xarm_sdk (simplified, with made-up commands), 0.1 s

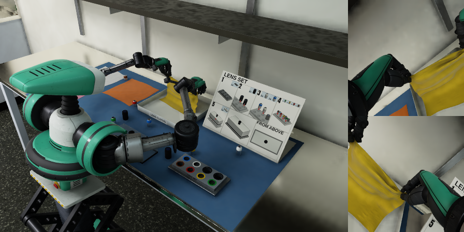R 722 -101 132, 45 10 -89, 88 16 46, 0, tips 15 36 125, 22 50 126, 4 50 125, -13 46 122, -28 49 109. L 722 96 172, 44 -7 -90, -88 15 -44, 0, tips 15 -38 126, 21 -51 126, 3 -52 126, -13 -47 122, -27 -49 109. Base. Camera -395 -943 906, 62 56 -55, 67 -75 0
right.set_servo_cartesian([722.2, -100.6, 132.3, 152.8, -0.8, 100.6])
right.set_gripper_position(0)
right.move_thumb(15.1, 36.4, 125.0)
right.move_index(21.6, 50.5, 125.7)
right.move_middle(4.1, 49.6, 125.3)
right.move_ring(-12.5, 46.4, 121.9)
right.move_little(-28.0, 49.0, 108.8)
left.set_servo_cartesian([721.5, 96.5, 172.1, -153.6, 0.1, -99.6])
left.set_gripper_position(0)
left.move_thumb(14.7, -37.8, 126.1)
left.move_index(21.1, -51.3, 125.9)
left.move_middle(3.5, -51.7, 125.5)
left.move_ring(-12.9, -46.6, 121.9)
left.move_little(-27.1, -48.9, 108.8)
base.move(0.0, 0.0, 0.0)

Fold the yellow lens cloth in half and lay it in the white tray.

right.set_servo_cartesian([740.6, -101.1, 114.3, 151.9, -0.9, 100.6])
right.move_thumb(16.1, 48.1, 121.3)
right.move_index(20.5, 43.2, 123.3)
right.move_middle(4.3, 46.9, 123.9)
right.move_little(-27.9, 48.9, 108.7)
left.set_servo_cartesian([739.7, 98.1, 153.6, -152.4, 0.3, -99.5])
left.move_thumb(16.3, -53.7, 121.3)
left.move_index(20.3, -43.6, 122.9)
left.move_middle(3.9, -47.9, 123.7)
left.move_ring(-12.9, -46.5, 121.9)
left.move_little(-27.0, -48.9, 108.7)
